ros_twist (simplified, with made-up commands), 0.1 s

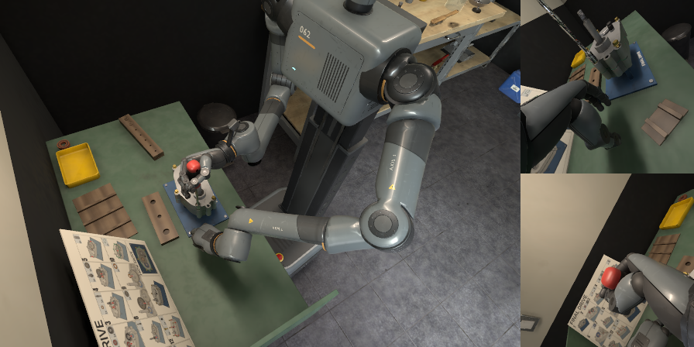R 528 3 1136, 75 66 1, 64 -73 -25, 0, tips 15 48 114, 23 38 116, 6 38 115, -13 56 122. L 513 71 880, 0 0 -100, -22 97 0, 58, tips 16 -9 124, 27 -84 125, 6 -84 125, -13 -40 67. Base. Camera 698 392 1807, -42 -39 -82, -77 63 10

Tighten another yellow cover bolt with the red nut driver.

right_twist: {linear: {x: 0.000, y: 0.000, z: 0.000}, angular: {x: 0.00, y: 0.00, z: 0.00}}
right_gripper: {position: 0.000}
right_thumb: {thumb_x: -0.010, thumb_y: -0.108, thumb_z: 0.027}
right_index: {index_x: 0.010, index_y: 0.122, index_z: 0.027}
right_middle: {middle_x: 0.000, middle_y: 0.052, middle_z: 0.016}
right_ring: {ring_x: -0.011, ring_y: 0.049, ring_z: -0.010}
left_twist: {linear: {x: 0.000, y: 0.000, z: 0.000}, angular: {x: 0.00, y: 0.00, z: 0.00}}
left_gripper: {position: 0.058}
left_thumb: {thumb_x: 0.000, thumb_y: 0.000, thumb_z: 0.000}
left_index: {index_x: 0.000, index_y: 0.000, index_z: 0.000}
left_middle: {middle_x: 0.000, middle_y: 0.000, middle_z: 0.000}
left_ring: {ring_x: 0.000, ring_y: 0.000, ring_z: 0.000}
cmd_vel: {linear: {x: 0.000, y: 0.000}, angular: {z: 0.00}}
